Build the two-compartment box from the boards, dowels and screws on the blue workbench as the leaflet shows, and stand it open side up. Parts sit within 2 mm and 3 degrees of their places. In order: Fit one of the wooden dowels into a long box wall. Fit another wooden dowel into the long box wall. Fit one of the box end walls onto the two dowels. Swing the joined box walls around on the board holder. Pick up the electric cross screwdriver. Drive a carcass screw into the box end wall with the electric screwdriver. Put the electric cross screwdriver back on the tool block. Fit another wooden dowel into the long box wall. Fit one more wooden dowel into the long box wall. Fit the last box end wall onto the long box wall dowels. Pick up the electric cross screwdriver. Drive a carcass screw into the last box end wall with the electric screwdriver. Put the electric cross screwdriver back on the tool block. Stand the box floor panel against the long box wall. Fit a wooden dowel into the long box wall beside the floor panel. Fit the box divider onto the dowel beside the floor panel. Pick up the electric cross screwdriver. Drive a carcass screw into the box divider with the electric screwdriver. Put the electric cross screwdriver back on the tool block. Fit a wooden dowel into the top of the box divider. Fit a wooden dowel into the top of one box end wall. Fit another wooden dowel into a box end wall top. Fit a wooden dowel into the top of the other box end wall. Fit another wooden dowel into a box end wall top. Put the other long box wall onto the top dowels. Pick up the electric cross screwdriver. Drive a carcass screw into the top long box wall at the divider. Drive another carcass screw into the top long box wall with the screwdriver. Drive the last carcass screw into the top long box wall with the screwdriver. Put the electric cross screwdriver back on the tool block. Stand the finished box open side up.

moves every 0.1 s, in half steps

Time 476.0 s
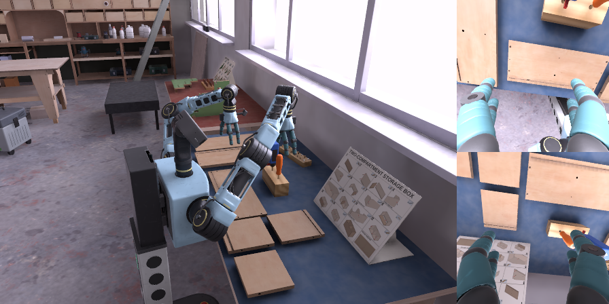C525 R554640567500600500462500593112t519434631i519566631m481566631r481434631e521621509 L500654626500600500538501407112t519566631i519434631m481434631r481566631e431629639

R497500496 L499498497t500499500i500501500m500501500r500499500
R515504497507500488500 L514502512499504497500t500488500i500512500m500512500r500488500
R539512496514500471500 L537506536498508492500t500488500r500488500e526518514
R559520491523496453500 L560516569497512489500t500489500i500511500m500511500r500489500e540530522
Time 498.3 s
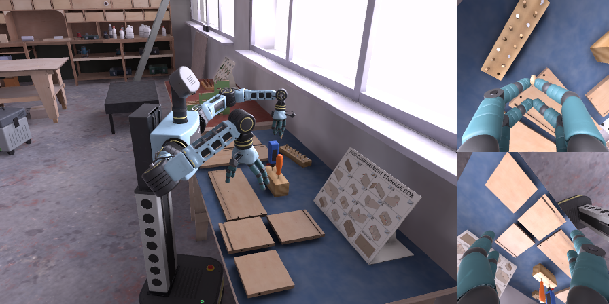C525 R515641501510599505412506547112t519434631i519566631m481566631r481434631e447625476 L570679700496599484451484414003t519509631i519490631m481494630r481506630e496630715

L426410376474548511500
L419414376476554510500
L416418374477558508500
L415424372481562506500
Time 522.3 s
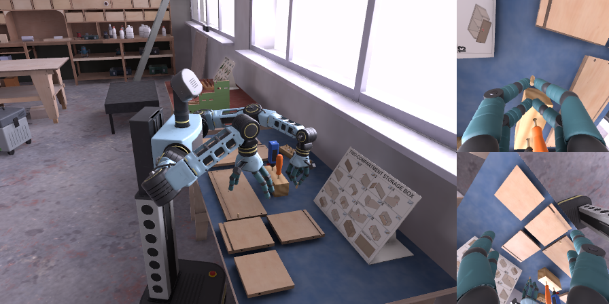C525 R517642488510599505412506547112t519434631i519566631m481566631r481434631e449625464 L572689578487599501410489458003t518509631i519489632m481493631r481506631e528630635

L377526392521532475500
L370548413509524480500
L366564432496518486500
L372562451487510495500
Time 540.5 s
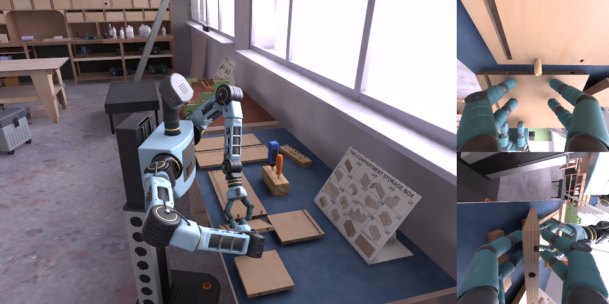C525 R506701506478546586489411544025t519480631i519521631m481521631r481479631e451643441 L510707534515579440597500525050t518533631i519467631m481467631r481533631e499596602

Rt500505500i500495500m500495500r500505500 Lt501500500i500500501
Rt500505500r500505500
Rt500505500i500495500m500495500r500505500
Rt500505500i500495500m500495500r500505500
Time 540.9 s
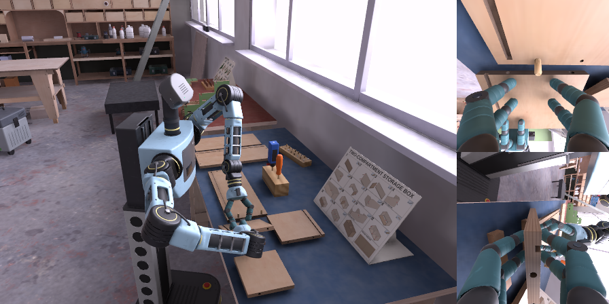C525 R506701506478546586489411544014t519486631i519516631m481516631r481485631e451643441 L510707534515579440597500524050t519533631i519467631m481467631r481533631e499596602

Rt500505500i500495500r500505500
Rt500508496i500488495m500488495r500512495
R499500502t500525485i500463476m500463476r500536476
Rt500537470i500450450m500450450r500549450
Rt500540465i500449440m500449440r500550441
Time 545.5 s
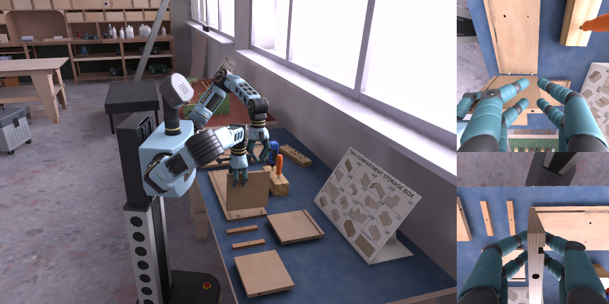C525 R508671546500600500476500597007t519490629i519513630m481513630r481490630e481599477 L531655571504599486597500525012t519514631i519486631m481486632r481514631e494590646

hold
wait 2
R497496501
hold
R497498501501500498500 L497502501
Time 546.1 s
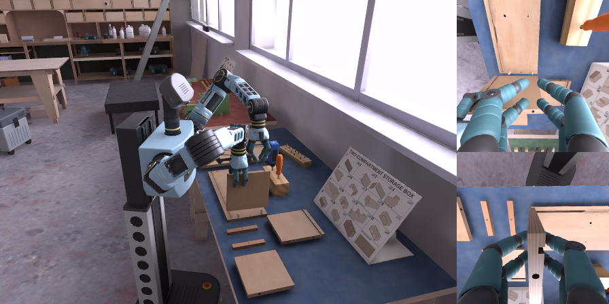C525 R508671545500600500476500597007t519490629i519513630m481513630r481490630e481600476 L530655570504599486597500525012t519514631i519486631m481486632r481514631e494590646

R496506500504500497500 L497514501
R495514497506498497500t499537471 L500528500
R495520497507498495500 L500526500
R495520497507498495500
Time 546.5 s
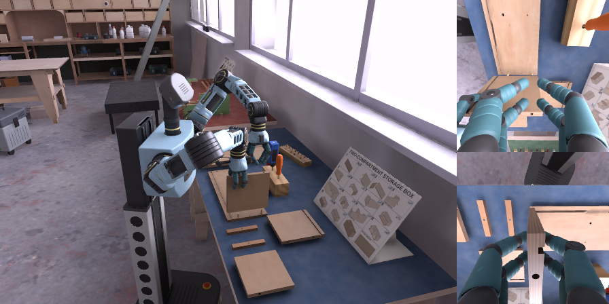C525 R508673545501600503475498597007t518490629i519513630m481513630r481490630e480601475 L531658570504599486597500525012t519514631i519486631m481486632r481514631e495591646

L497506501
R496504500
hold
hold
R497498501
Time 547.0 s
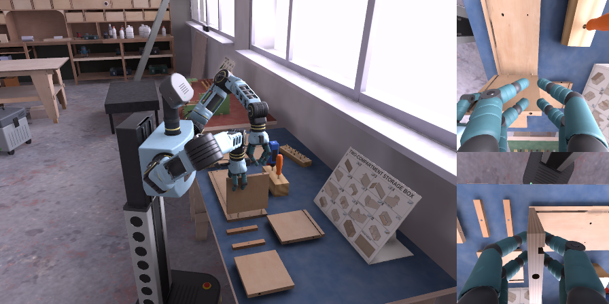C525 R508675545502600504475497597007t518490629i519513630m481513630r481490630e480601473 L531659570504599486597500525012t519514631i519486631m481486632r481514631e495591646

hold
hold
R498504499 L503494477491500495500
R498510499 L509488450481502494500
R498514499 L517484423471502491500
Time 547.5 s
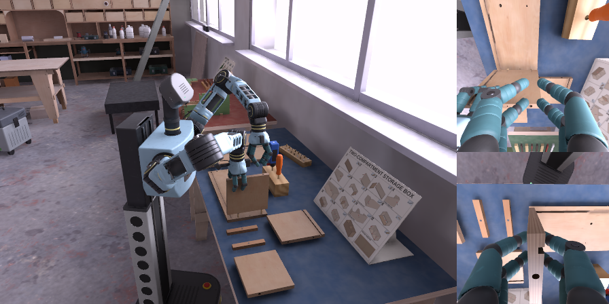C525 R508676545502600504475497597007t518490629i519513630m481513630r481490630e480602473 L532658566505598481597499524012t519514631i519486631m481486632r481514631e496591645

R498514499e501500503 L520482409465500490500
R498512499t501537472i500450438m500450439e501498503 L521486411465500490500
R498510499 L517490423466500491500
R497510501 L511502447476500494500
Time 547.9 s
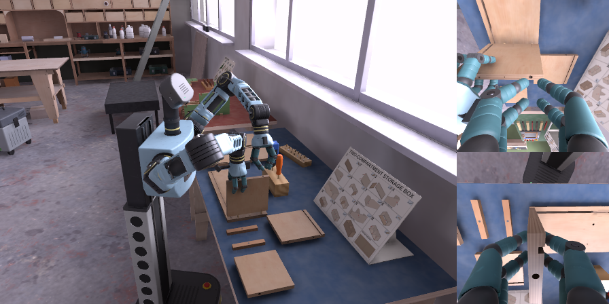C525 R508678545502600504475496597007t519490629i519513630m481513630r481490630e481601474 L535656551510593463597499524012t519514631i519486631m481486632r481514631e499593641

R497514501 L507514470484500496500
L502516488
R500510500
hold
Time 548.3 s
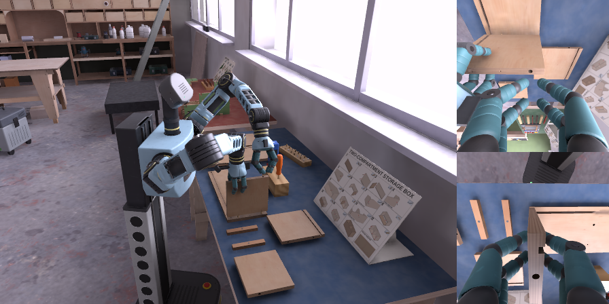C525 R507678545503600504475497597007t519490629i519513630m481513630r481490630e481602474 L536658549511591459597499524012t519514631i519486631m481486632r481514631e500594641

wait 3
L502500501
L504500502
hold
hold
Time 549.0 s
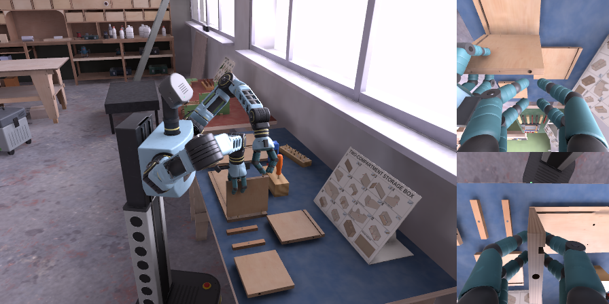C525 R508678545503600504475496597007t519490629i519513630m481513630r481490630e481602474 L536658549511590459597499524012t519514631i519486631m481486632r481514631e501594641

hold
Rt499536473
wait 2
L500508500
L500516500
L499522502
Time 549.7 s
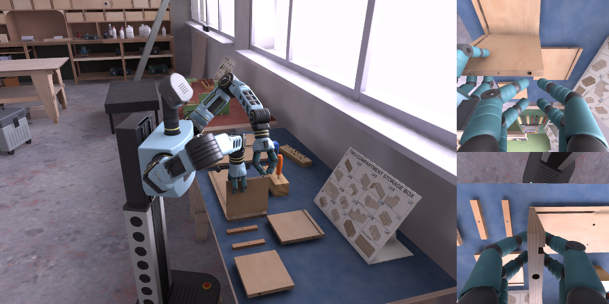C525 R507678545503600504475496597007t518490629i519513630m481513630r481490630e481602474 L536660549511591459597499524012t519514631i519486631m481486632r481514631e501594641

L499522502
L499522502
R500510500 L500522500
R500514500 L500520500
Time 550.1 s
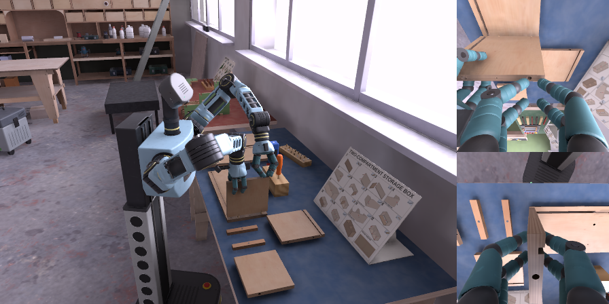C525 R508679545503600504475497597007t518490629i519513630m481513630r481490630e481602474 L536662549511590459597499524012t519514631i519487631m481486632r481514631e502595641

R499518502 L498522499i500499500
R497522501 L497524501
R500524500 L500528500
R500526500 L500530500i500499501
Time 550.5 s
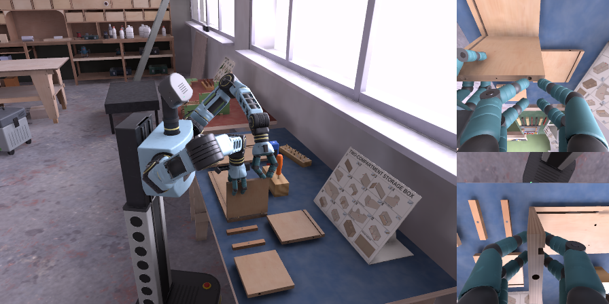C525 R508680545503600504475497597007t518490629i519513630m481513630r481490630e482602474 L536664549512590459597498524012t518514631i519487630m481486632r481514631e502595640

R500528500t500538467i500450442m500450442 L500532500t500499501
R500532500 L500534500
R500534500500500500500 L500536500i500498502
hold
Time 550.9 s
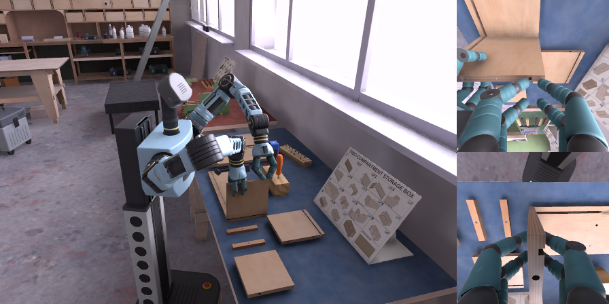C525 R508681545503600505475496597007t518490628i519513630m481513630r481490630e482602474 L536665549512590459597498524012t518515631i519487630m481486632r481514631e502595640

R500528500
Lt501498501
Li500497502
hold
L501530498
Li500496503
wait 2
R501528498 L503532499t502497500
R501530498 L503536499
R502534496 L503538499i500495503
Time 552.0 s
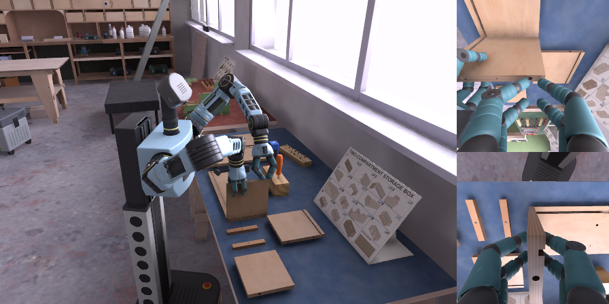C525 R508682545504600505475496597007t518490628i519513630m481513630r481490630e482603474 L536665549512591459597498524011t518515631i519487631m481486632r481514631e502595640

R502534496t501538469 L503538499i500494503
R502534496 L503538499
hold
Li500493503
Lt502496500
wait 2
Li500492503
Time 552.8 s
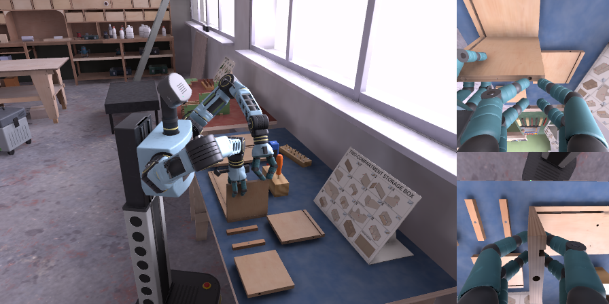C525 R508682545504600505475496597007t519490628i519513630m481513630r481490629e482603474 L536666549513590459597497524011t518514631i519487631m481486632r481514631e502595640

Lt502496499
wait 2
R501524498499500502500 L501518498i500492503
R501516498500500500500 L500500500
R498508499 L497482510
R498502499501500498500 L492464523i500492503
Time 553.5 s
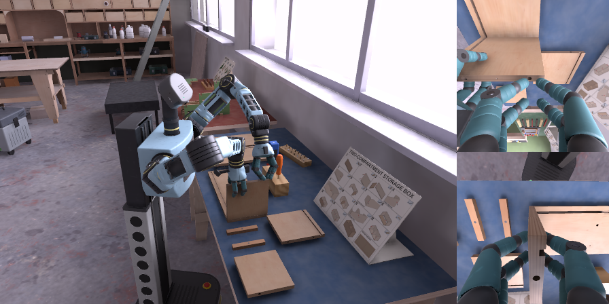C525 R508682545504600505475496597007t519490628i519513630m481513630r481490629e482603474 L536666549511591460597498524010t519512631i519486631m481486632r481514631e502596640

R497502501 L488446543t500501500i500495502
L482440558t499503501i500503499
R497502501 L482450558i500506498
L485462549
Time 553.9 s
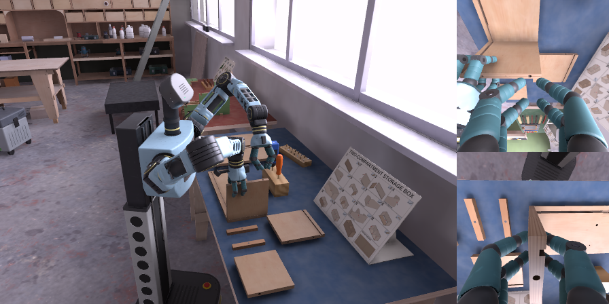C525 R508682545505600506475496597007t519490628i519513630m481513630r481490630e481603473 L534656557511590459597499524015t519513631i519482633m481486632r481514631e497595649

L488478530t499501500
hold
hold
hold
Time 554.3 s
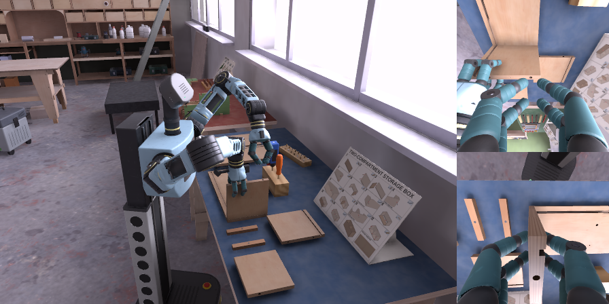C525 R508682545505600506475496597007t519490628i519513630m481513630r481490630e481603473 L533654561511590459597499524013t518514631i519485632m481486632r481514631e495595653

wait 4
L497502501
hold
hold
hold
Rt499530479i500455460m500455460r500543460 L508482523501494494500t500505500i500495500m500495500r500505500
R498500499t500512495i500481491m500481491r500519491 L523462546501488485500t500512500i500489500m500488500r500512500e476504535
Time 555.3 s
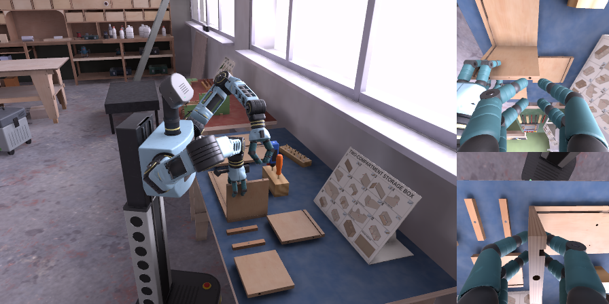C525 R508682545505600506475496597007t519490628i519513630m481513630r481490630e481603473 L533653561512590459597499525014t518515631i519485632m481485632r481515631e495595653

Rt500499500i500501500m500501500r500499500 L537438579502480480500e471518562
R497494501t501497500i500503500m500503500r500497500 L546428600500472479500e472536576
R497466501t500495500i500504500m500504500r500495500 L550432618497462489500e474548581
R499430497498498499500t500487501i500510500m500510500r500486500 L550446625492454502500e479556577
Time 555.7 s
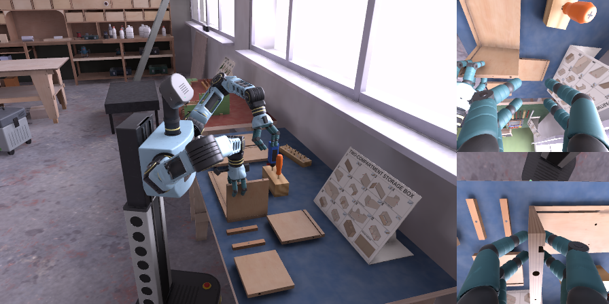C525 R508681545505600506475496597015t519486628i519517630m481517631r481486630e481602473 L541643576526588461592489538035t518526631i519475632m481474632r481526631e490599665

R509396484499492497500t500487502 L549472623489452521500e491560563
R522382464500480496500t500492502r500491501 L548496617485454535500
R537392427499466493500 L551516616486458547500
R550410391500454488500m500501500 L555524621489460553500
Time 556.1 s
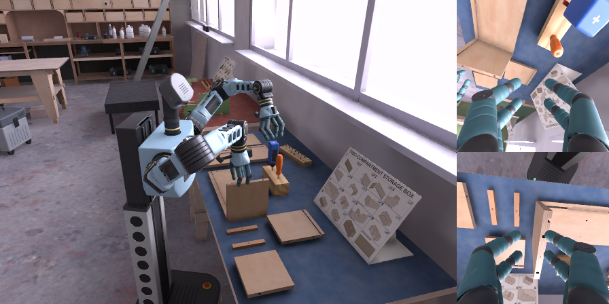C525 R511663540507600506466496594035t519475631i519526631m481526631r481474631e474601468 L549640596523589460580507560035t518526631i519474632m481474632r481526631e489609674

R551430364496448486500t500499500 L556526631494460549500
R545442347493448487500 L554526639499460543500
R528454340491450491500e433552431 L550528643505456537500e506514506
R515464335490454493500 L546534646510452533500e507516504
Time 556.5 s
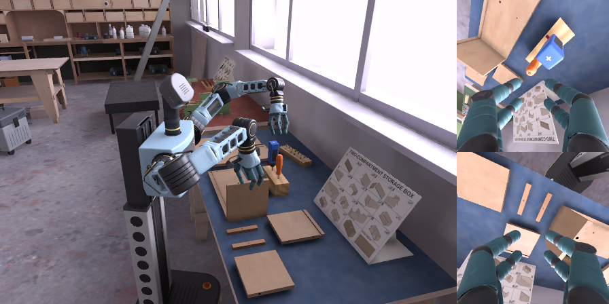C525 R519652514512599508438501578036t519474631i519526631m481526631r481474631e464610454 L559645620507592462557528578035t518526631i519474632m481474632r481526631e490614677

R501474332489458496500 L544546640514446528500e512520502
R487482331488460498500 L544560633518442526500
R475490334487462502500 L544574620522438523500
R463496338488464505500 L542586607523436521500e523526496
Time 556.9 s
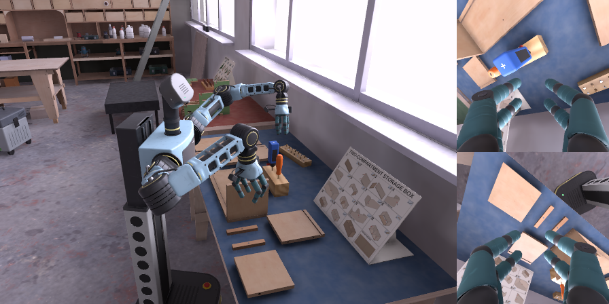C525 R518649490512599506423506564037t519474631i519526631m481526631r481474631e452620445 L566653639504595470529528591036t518526631i519474632m481474632r481526631e492617677

R454502354490468506500 L538596594524434518500e524534497
R450506375492474507500 L536604584524432515500e524538497
R456506405493480508500 L532614575525432513500e523536495
R465506431493486508500 L529620568526434512500e524538493
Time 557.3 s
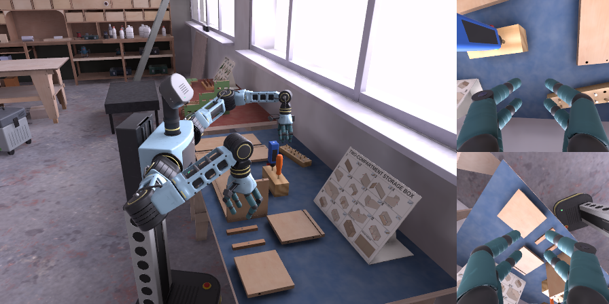C525 R510649467508600504413505550037t519474631i519526631m481526631r481474631e442629441 L573671655502599485486515598036t518526631i519474632m481474632r481526631e495623677

R476504460 L524616561525442509500e525536491
R488502480497496505500 L518604551522450505500
L513582539518462501500
R496500498 L506560526513472500500
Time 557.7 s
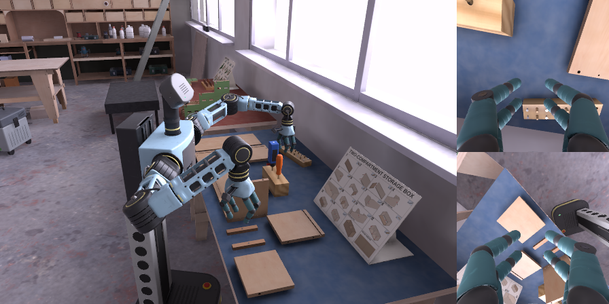C525 R508650464505600503412503547037t519474631i519526631m481526631r481474631e441631441 L576688664501600497460503592036t518526631i519474632m481474632r481526631e499628676

L502536517509482500500
hold
L498506504
hold
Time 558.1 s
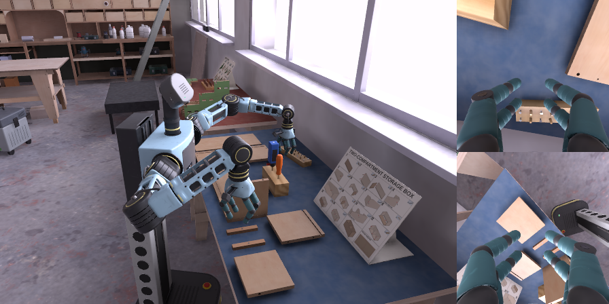C525 R508650464505600503412503547037t519474631i519526631m481526631r481474631e441631441 L577691665501600500455501589036t518526631i519474632m481474632r481526631e500629675

hold
hold
hold
hold
L498496499
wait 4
R497496501 L497496501
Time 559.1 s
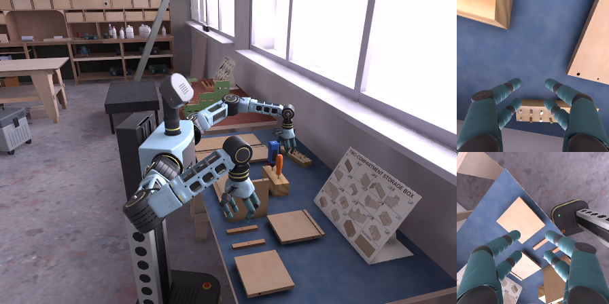C525 R508650464505600503412503547037t519474631i519526631m481526631r481474631e441631441 L577691665501600500455501589036t518526631i519474632m481474632r481526631e500629675

R497490501e500488500 L497490501e500490500
R497478501e500476500 L497478501e500478500
R497464501e500462500 L497464501e500464500
R498450499e500450500 L497450501e501450498
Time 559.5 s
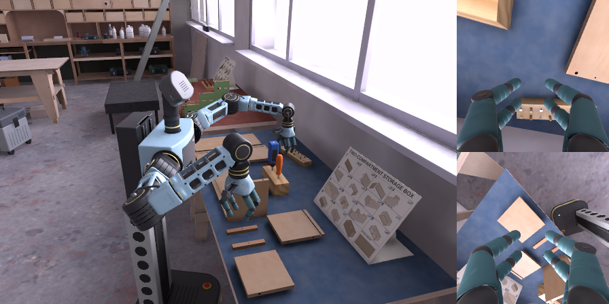C525 R508647464505600503412503547037t519474631i519526631m481526631r481474631e441628441 L577688665501600500455501589036t518526631i519474632m481474632r481526631e500626675

R498438499e502440501 L498438499e501442498
R498428499e504432502 L498426499e501436498
R497426501e504432502 L498424499e501434498
R497430501e502434501 L497430501e501436498
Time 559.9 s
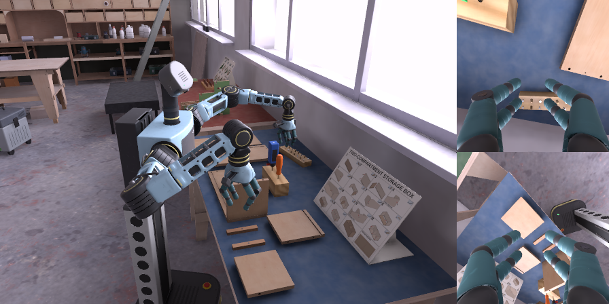C525 R508638463505600503412503547037t519474631i519526631m481526631r481474631e441618441 L577679665501600500455501589036t518526631i519474632m481474632r481526631e500616675

R497436501e502438501 L497438501e501438498
R497438501e502438501 L497438501e501440498
R497438501e502440501 L498438499e501440498
R497440501e500440500 L498438499e501440498
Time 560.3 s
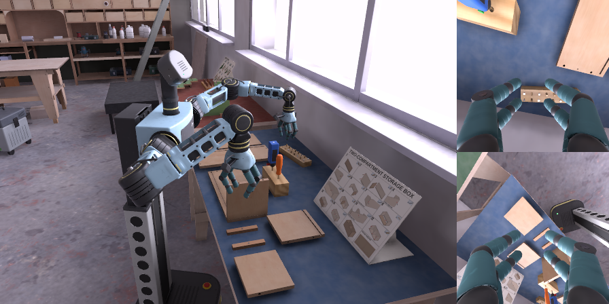C525 R508627464505600503412503547037t519474631i519526631m481526631r481474631e441608441 L577668665501600500455501589036t518526631i519474632m481474632r481526631e500606675

R497442501e500440500 L498440499e501440498
R497440501e500438500 L497440501e501440498
R497438501e502438501 L497438501e501440498
R497438501e502438501 L497438501e501440498
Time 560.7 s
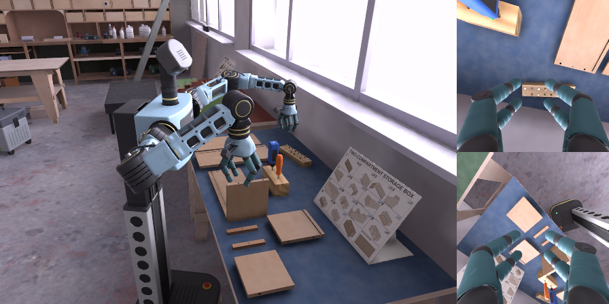C525 R508616464505600503412503547037t519474631i519526631m481526631r481474631e441598441 L577657665501600500455501589036t518526631i519474632m481474632r481526631e500596675

R498442499e500440500 L497442501e501440498
R498442499e500440500 L497442501e501440498
R498442499e500440500 L498442499e501440498
R497444501e500442500 L496444498e501442498
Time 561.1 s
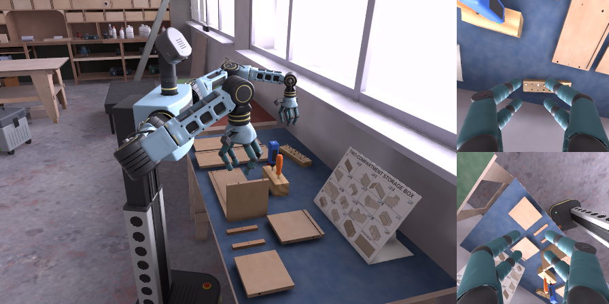C525 R508606463505600503412503547037t519474631i519526631m481526631r481474631e441588441 L577647665501600500455501589036t518526631i519474632m481474632r481526631e500586675

R497454501e498448499 L496454498e503446499
R497468501e498462499 L497468501e502460496
R497482501 L497482501
hold
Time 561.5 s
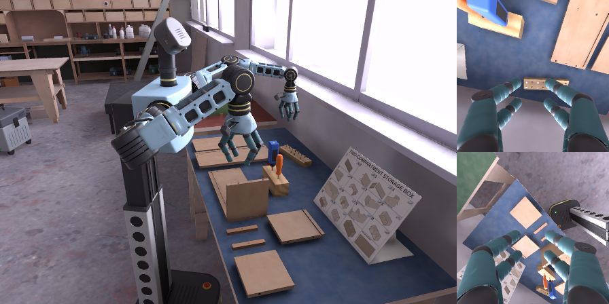C525 R508600464505600503412503547037t519474631i519526631m481526631r481474631e441581441 L577641665501600500455501589036t518526631i519474632m481474632r481526631e500579675

hold
hold
hold
R496498500 B499498499
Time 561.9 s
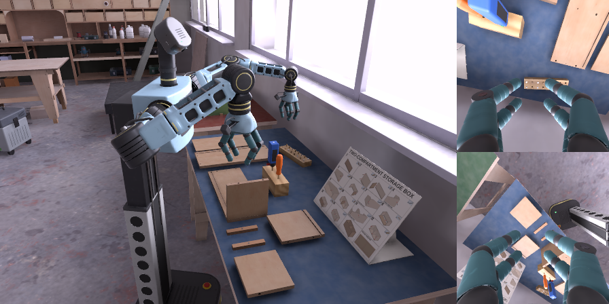C525 R508600464505600503412503547037t519474631i519526631m481526631r481474631e441581441 L577641665501600500455501589036t518526631i519474632m481474632r481526631e500579675

B496493498
B492484495
B488475492
R491500488501500498500 B483467489
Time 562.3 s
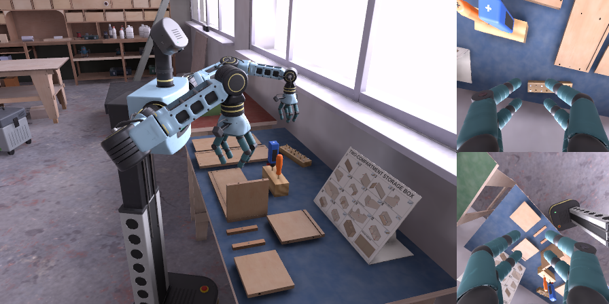C525 R502600456505600502413503549037t519474631i519526631m481526631r481474631e435581435 L574642657501600500456501590036t518526631i519474632m481474632r481526631e497579669

B479460487
B476454485
B473448484
B470443482
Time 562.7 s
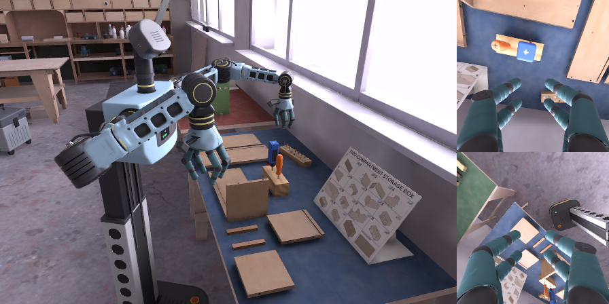C525 R486600437506600502415504552037t519474631i519526631m481526631r481474631e417581418 L566641635501600500460501592036t518526631i519474632m481474632r481526631e489579649

B468440481
B467438479
B466436479
B466436479
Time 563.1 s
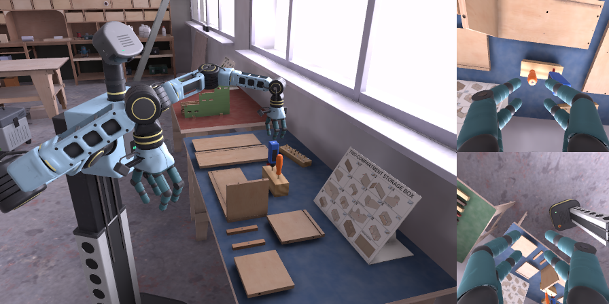C525 R457600407506600502418504557037t519474631i519526631m481526631r481474631e391581396 L550641599501600500466501594036t518526631i519474632m481474632r481526631e476579622

B467438480
B469440481
B471443482
B473448483
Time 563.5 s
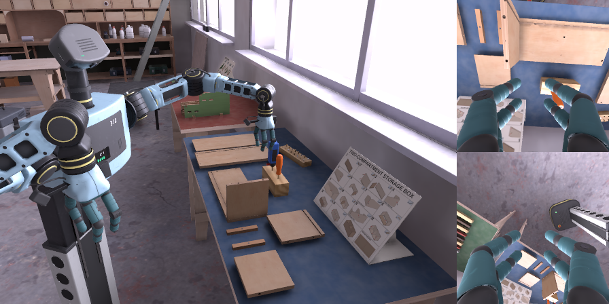C525 R431600383506600502422504562037t519474631i519526631m481526631r481474631e365581375 L535641569501600500471500596036t518526631i519474632m481474632r481526631e463579596

B475454485
B479460487
B483467489
B487475492
